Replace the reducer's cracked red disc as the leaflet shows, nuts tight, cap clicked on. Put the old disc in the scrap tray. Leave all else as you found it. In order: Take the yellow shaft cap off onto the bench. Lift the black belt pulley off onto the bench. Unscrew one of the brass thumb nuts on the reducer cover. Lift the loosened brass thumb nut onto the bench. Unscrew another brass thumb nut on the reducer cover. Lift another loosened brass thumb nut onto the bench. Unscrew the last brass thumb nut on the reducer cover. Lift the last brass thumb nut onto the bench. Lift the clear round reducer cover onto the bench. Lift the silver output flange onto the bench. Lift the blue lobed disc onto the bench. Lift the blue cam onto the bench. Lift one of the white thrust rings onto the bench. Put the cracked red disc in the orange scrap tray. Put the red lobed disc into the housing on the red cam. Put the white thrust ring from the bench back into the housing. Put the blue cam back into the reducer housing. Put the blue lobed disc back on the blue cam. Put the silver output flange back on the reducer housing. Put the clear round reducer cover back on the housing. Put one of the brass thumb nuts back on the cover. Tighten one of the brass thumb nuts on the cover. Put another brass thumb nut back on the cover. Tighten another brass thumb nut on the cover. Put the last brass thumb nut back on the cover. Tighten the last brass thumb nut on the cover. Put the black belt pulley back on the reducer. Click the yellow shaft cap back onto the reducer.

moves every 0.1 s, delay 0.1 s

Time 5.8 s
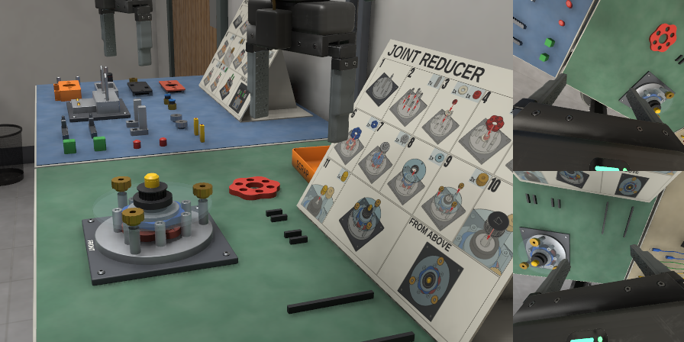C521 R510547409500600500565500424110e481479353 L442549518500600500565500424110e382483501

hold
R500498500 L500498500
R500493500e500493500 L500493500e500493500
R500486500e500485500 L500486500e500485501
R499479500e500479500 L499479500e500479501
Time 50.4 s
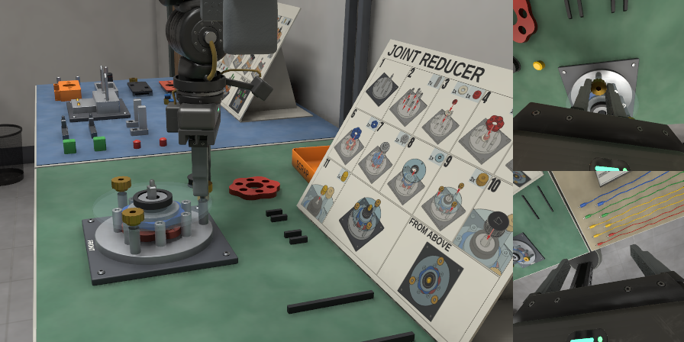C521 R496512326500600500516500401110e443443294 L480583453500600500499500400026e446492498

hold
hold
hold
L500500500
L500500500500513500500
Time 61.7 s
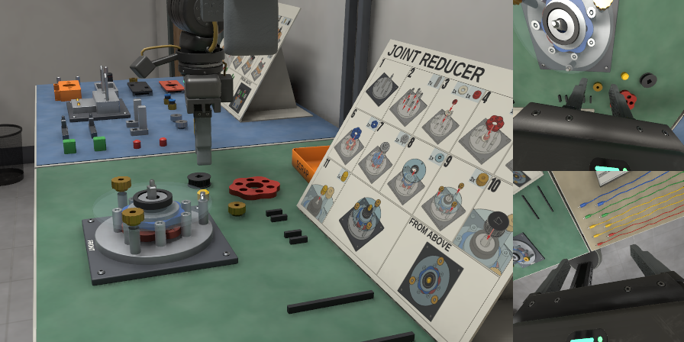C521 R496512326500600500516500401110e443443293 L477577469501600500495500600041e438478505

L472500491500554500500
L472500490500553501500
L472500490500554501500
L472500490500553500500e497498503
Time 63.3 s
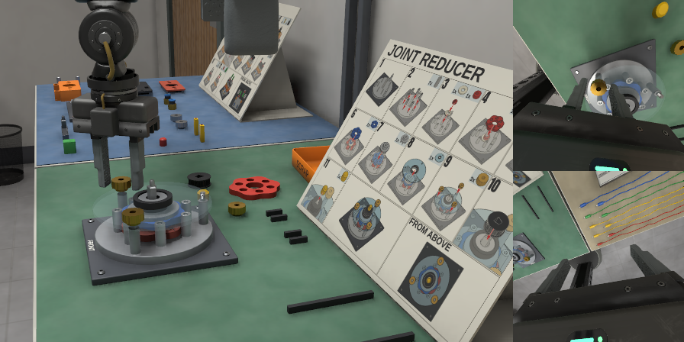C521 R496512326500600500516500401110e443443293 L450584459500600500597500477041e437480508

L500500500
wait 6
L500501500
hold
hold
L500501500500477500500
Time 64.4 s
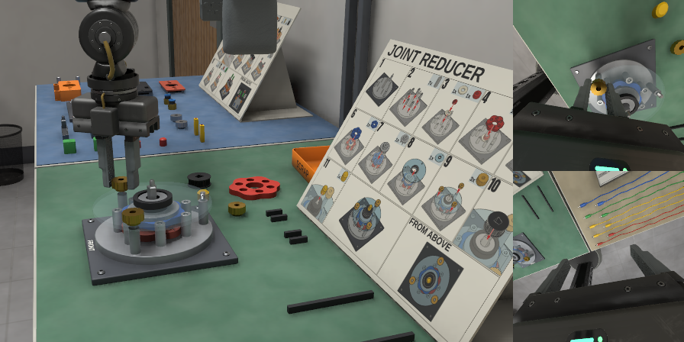C521 R496512326500600500516500401110e443443293 L450584459500600500597500477027e437480508

L500501500500453500500e500501500
L500501500500442500500
L500501500500441500500
L499501500500441500500e500501502
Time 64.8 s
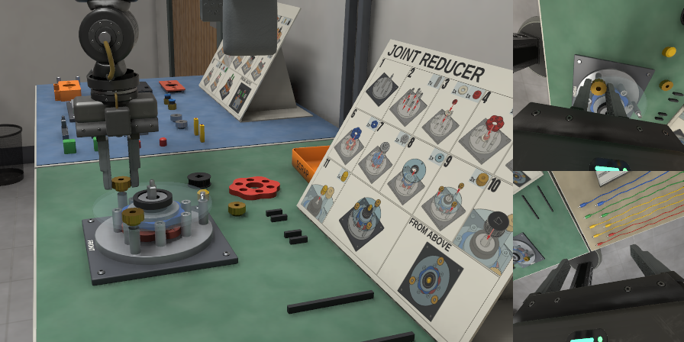C521 R496512326500600500516500401110e443443294 L450584459500600500592500538027e437480508

L499501500500441500500
L499501500500441500500
L499501500500442500500e500503502
L499501500500442500500
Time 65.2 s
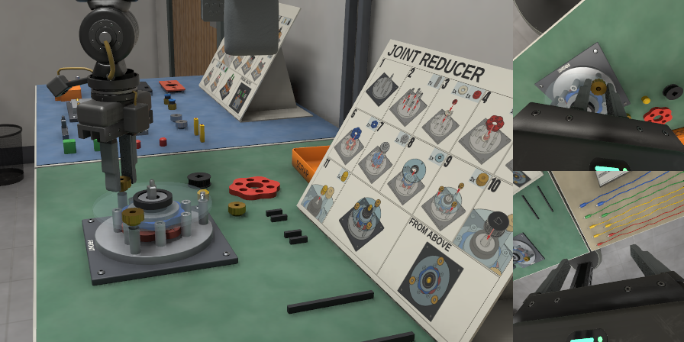C521 R496512326500600500516500401110e443443294 L450584459500600500533500594027e437481509

L499501500500441500500
L499501500500442500500e500502502
L499501500500442500500
L499501500500441500500
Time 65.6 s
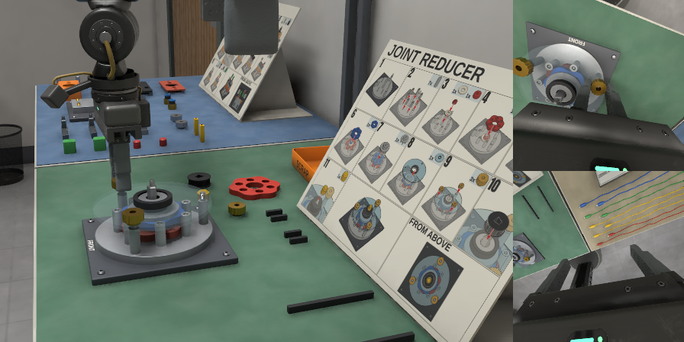C521 R496512326500600500516500401110e443443294 L450584459500600500453500588027e437482509

L499501500500441500500e500503501
L499501500500442500500
L500501500500442500500
L500501500500441500500e500502501
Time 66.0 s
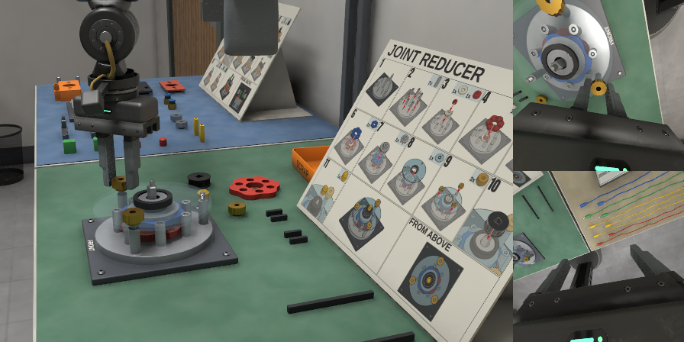C521 R496512326500600500516500401110e443443294 L450584459500600500403500524027e437483510

L500501500500442500500
L500501500500442500500
L500501500500441500500e500503502
L500501500500442500500
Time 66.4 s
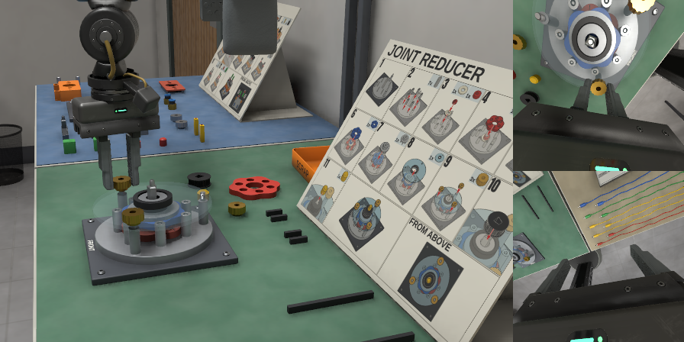C521 R496512326500600500516500401110e443443294 L450584459500600500417500444027e437484510

L500501500500445500500
L500501500500465500500
L500501500500486500500
hold
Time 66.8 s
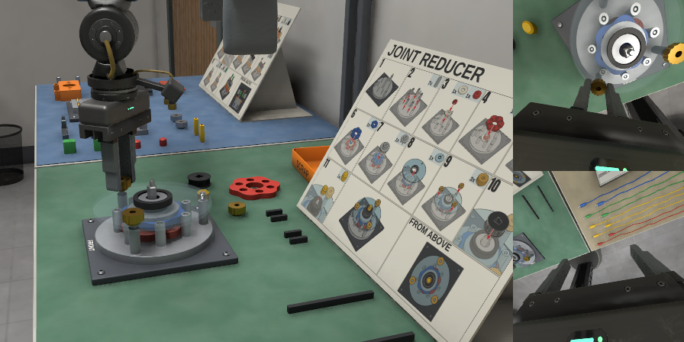C521 R496512326500600500516500401110e443443294 L450584459500600500466500406027e437485511

hold
L500501500500500500514
L500501500500500500509
hold
hold
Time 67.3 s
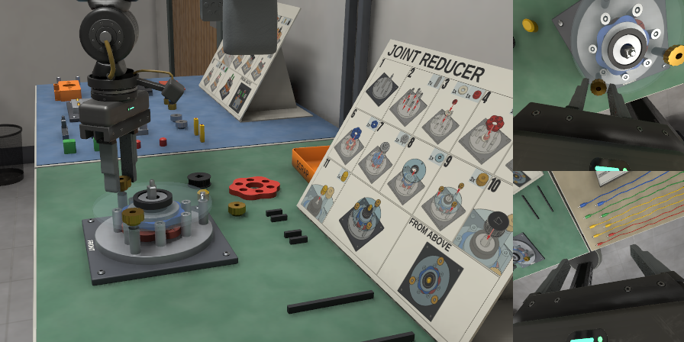C521 R496512326500600500516500401110e443443294 L450584459500600500466500406035e437486511

hold
hold
L499500500500504500500e500496499
L500500500500523500500e501497496
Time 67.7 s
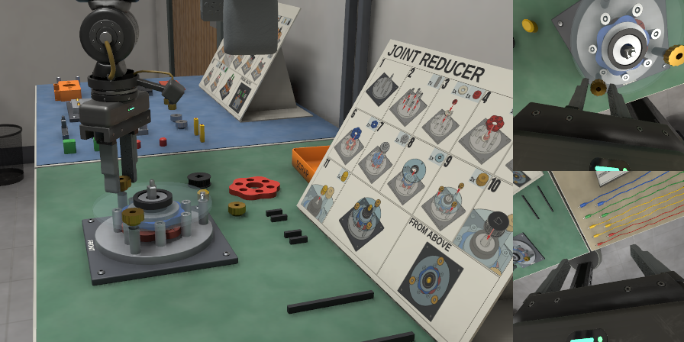C521 R496512326500600500516500401110e443443294 L450584459500600500466500406036e437486511

L500500500500544500500
L500500500500555500500
L500500500500558500500e500496499
L500500500500559500500
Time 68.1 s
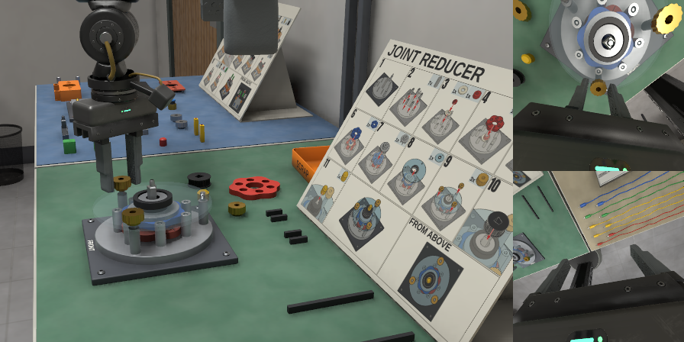C521 R496512326500600500516500401110e443443294 L450585459500600500424500435036e437485511

L500500500500559500500
L500500500500559500500e500497499
L500500500500558500500
L500499500500558499500
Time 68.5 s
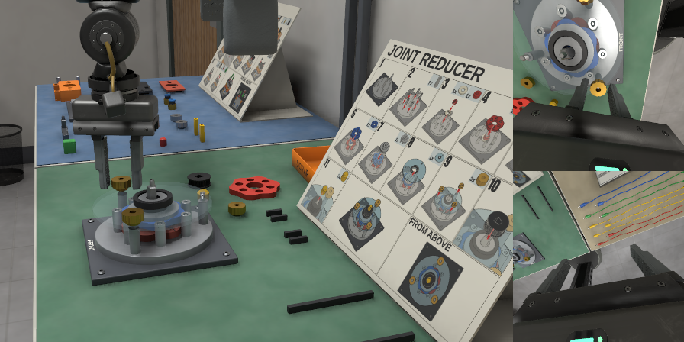C521 R496512326500600500516500401110e443443294 L450585459500600500401500513036e437484510

L499499500500558500500e500496499
L499500500500558500500
L500500500500558500500
L500500500500558500500e500497499
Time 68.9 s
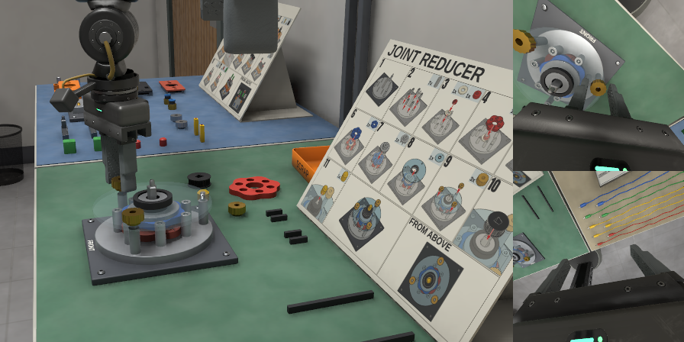C521 R496512326500600500516500401110e443443294 L450584459500600500443500582036e437482509

L500500500500558500500
L500500500500557500500
L500500500500558500500e500497499
L500500500500558500500
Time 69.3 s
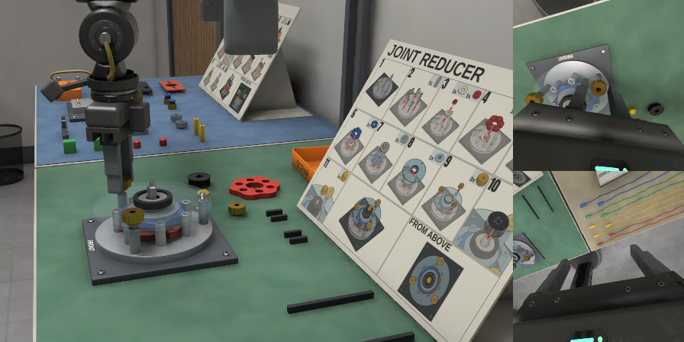C521 R496512326500600500516500401110e443443294 L450585459500600500522500598036e437482509

L500500500500558500500e500496499
L500500500500558500500
L500500500500558500500
L499500500499557500500e499497499
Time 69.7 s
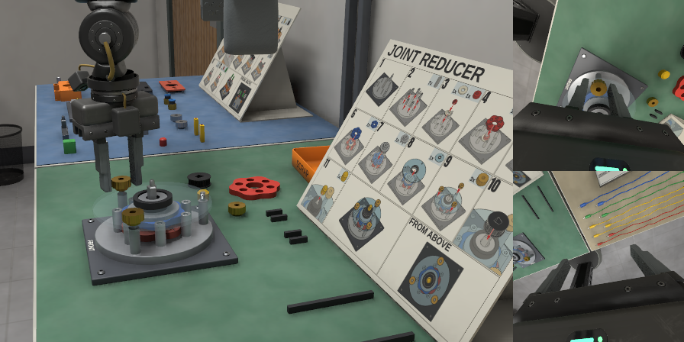C521 R496512326500600500516500401110e443443294 L450585459500600500588500548036e437481508

L500500500500557500500
L500499500500558500500
L500500500500558500500
L500500500500558500500e500496498
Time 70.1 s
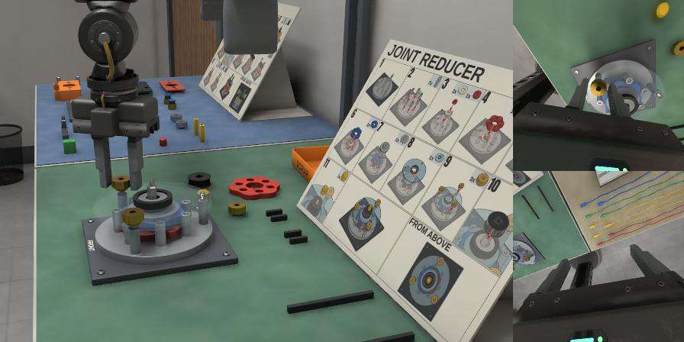C521 R496512326500600500516500401110e443443293 L450585459500600500595500468036e437480508

L500500500500554500464
L500499500500535500500
L500500500500513500500
L500500500500502500500
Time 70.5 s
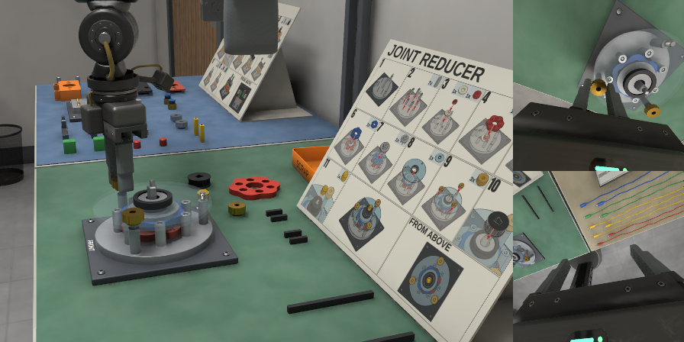C521 R496512326500600500516500401110e443443293 L450585459500600500551500414027e437479507

L500500500500496500500
L500500500500477500500
L500500500500456500500
L500499500500444500500e500500500
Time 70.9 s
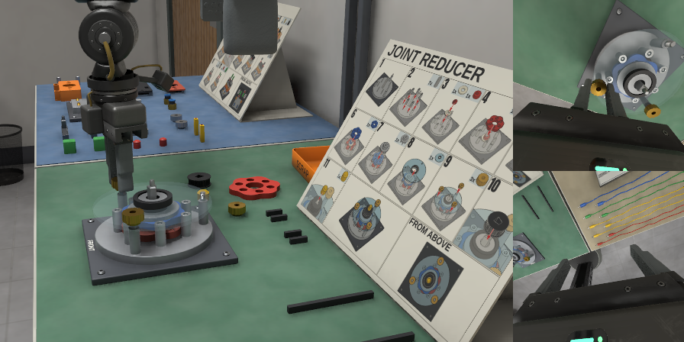C521 R496512326500600500516500401110e443443293 L450585459500600500560500420026e437479507

L500499500500442500500
L500500500500441500500
L500500500500442500500e500502501
L500500500500441500500
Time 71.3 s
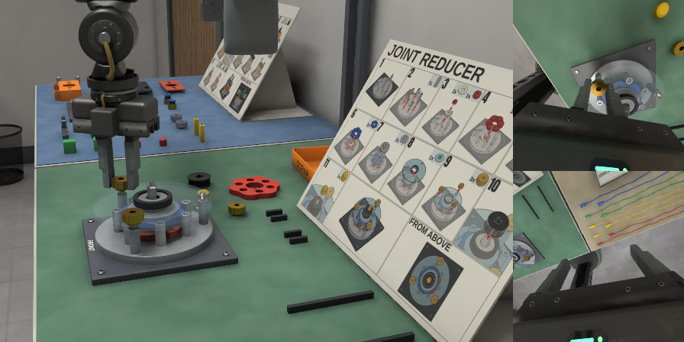C521 R496512326500600500516500401110e443443293 L450585459500600500598500478026e437480508

L500500500500441500500
L499500500500442500500e500501501
L499500500500442500500
L499500500500441500500
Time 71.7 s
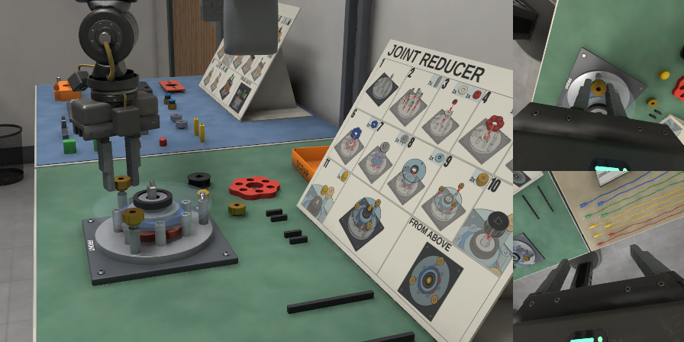C521 R496512326500600500516500401110e443443293 L450585459500600500575500566026e437481508

L499499500499441500500e499503501
L499499500499442500500
L499499500500442500500
L499500500500442500500e500502501
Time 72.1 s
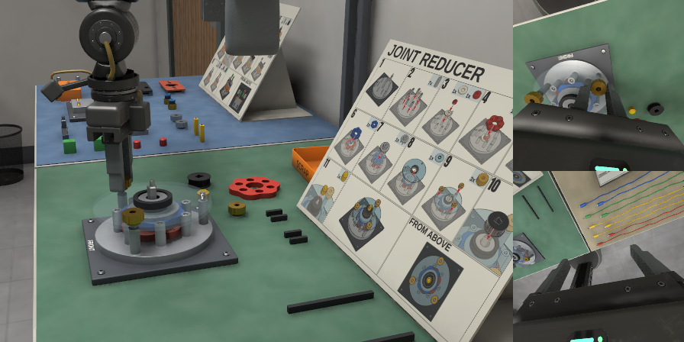C521 R496512326500600500516500401110e443443293 L450584459500600500501500600026e437482509

L499500500500442500500
L499500500500441500500
L499500500500442500500e500501501
L499500500500443500500
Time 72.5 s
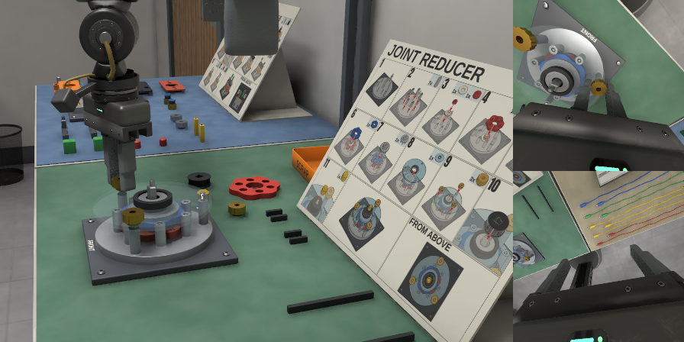C521 R496512326500600500516500401110e443443293 L450584459500600500426500567026e437483510

L499500500500442500500
L499500499500442500500e500502501
L500500499500442500500
L500500499500442500500
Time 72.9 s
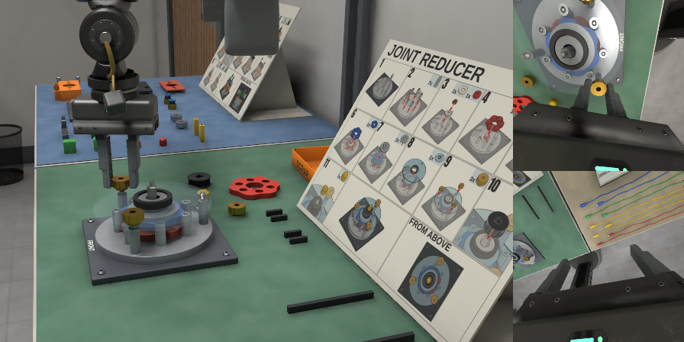C521 R496512326500600500516500401110e443443293 L450584459500600500400500490026e437484510

L500500500500442500500e499501503
L500500500500442500500
L500500500500445500500
L500500500500465500500
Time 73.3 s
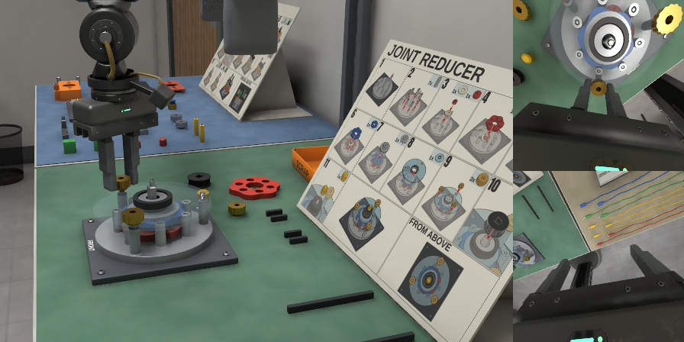C521 R496512326500600500516500401110e443443294 L450584459500600500440500420026e437484510

L500500500500486500500
hold
hold
L500500500500500500514
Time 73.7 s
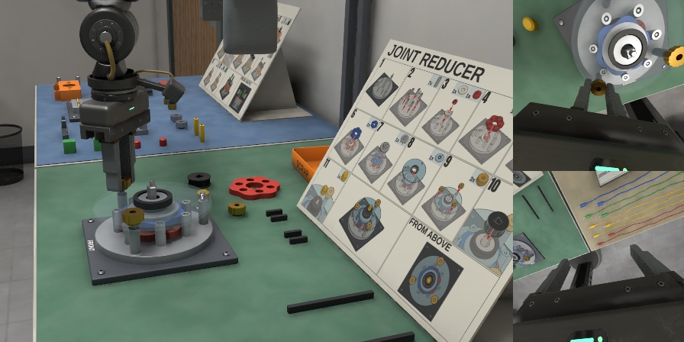C521 R496512326500600500516500401110e443443294 L450584459500600500468500405026e437485511

L500500500500500500510
hold
hold
L500500500500504500500
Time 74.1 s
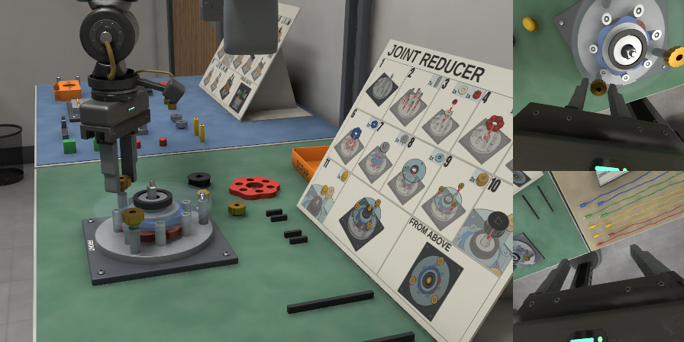C521 R496512326500600500516500401110e443443294 L450584459500600500468500405036e437485511

L500499500500522500500e500496499
L499499500500541500500
L499500500500551500500
L500500500500554500500e500497499
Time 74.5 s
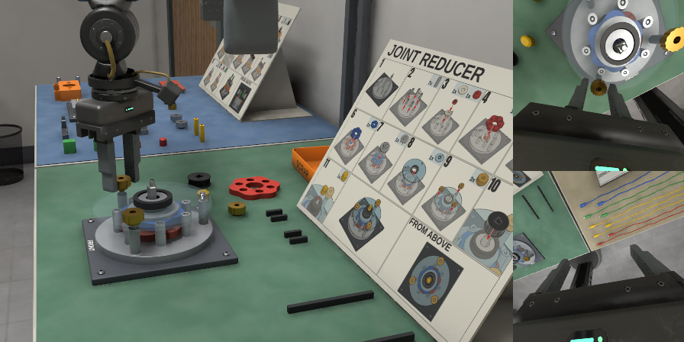C521 R496512326500600500516500401110e443443294 L450584459500600500442500419036e437484510

L501500500500554500500
L500500500500554500500
L500500500500554500500e500497500
L500500500500554500500
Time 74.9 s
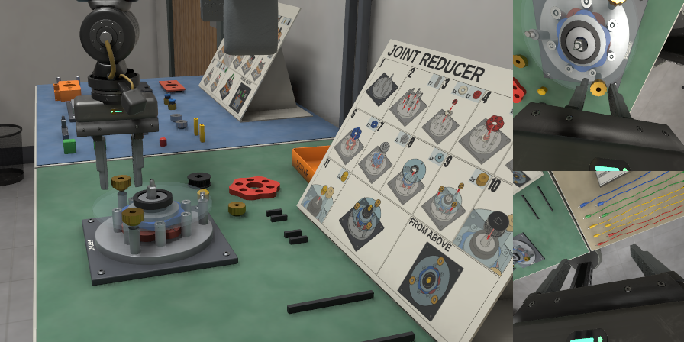C521 R496512326500600500516500401110e443443294 L450584459500600500402500483036e437484510

L500499500500555500500
L499500500500555500500e500497499
L500500500499553500500
L500500500499553500500
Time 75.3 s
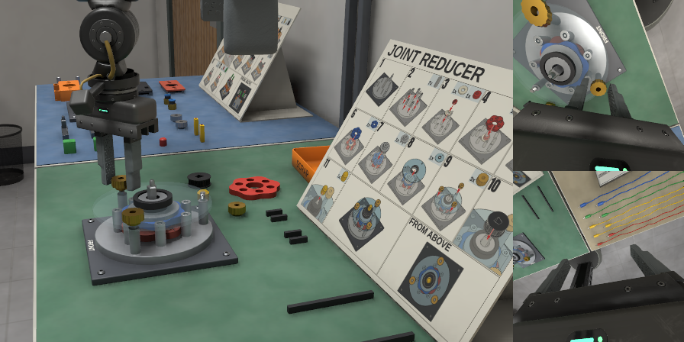C521 R496512326500600500516500401110e443443294 L450584459500600500418500557036e437483509

L500500500500554500500e500496499
L500500500500555499500
L500500500500554499500
L500499500500554500500e500497499
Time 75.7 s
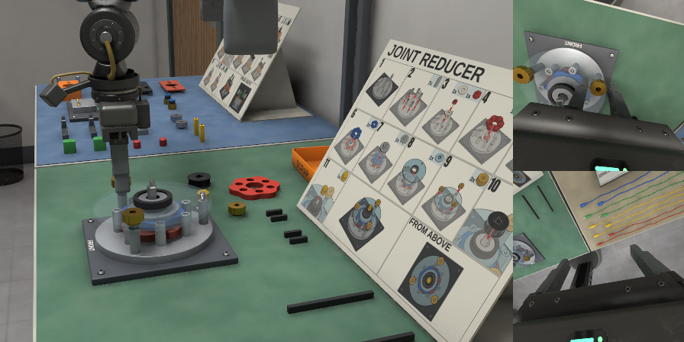C521 R496512326500600500516500401110e443443294 L450584459500600500481500598036e437482509

L499499500500554500500
L500500500500554500500
L500500500500554500500e500497498
L500500500500553500500
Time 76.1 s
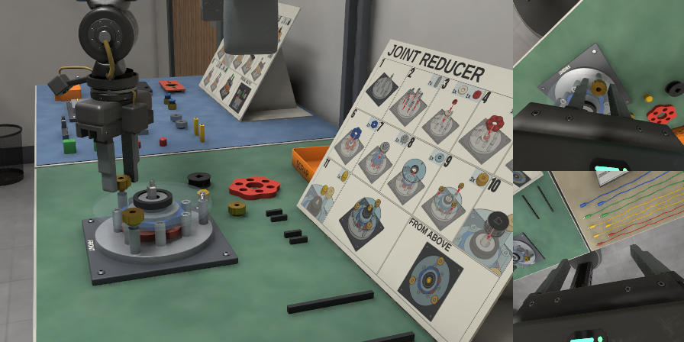C521 R496512326500600500516500401110e443443293 L450584459500600500556500583036e437481509

L500500500500554500500
L499500500500554500500e500497499
L500500500500555500500
L500500500500555500500
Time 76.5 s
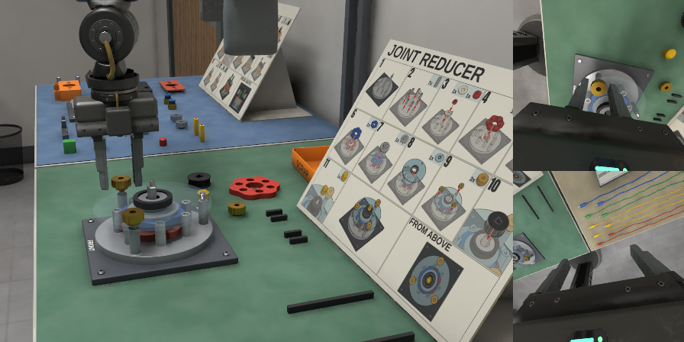C521 R496512326500600500516500401110e443443294 L450584459500600500598500521036e437480508

L500500500500554500500e500497499
L500500500500554500500
L500499500500554500500
L500500500500551500464
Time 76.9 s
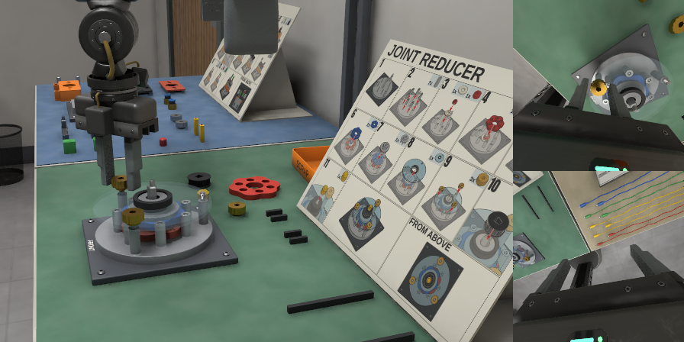C521 R496512326500600500516500401110e443443293 L450584459500600500584500446036e437479507

L500500500500532500500e500497498
hold
L500499500500502500500
L500499500500496500500
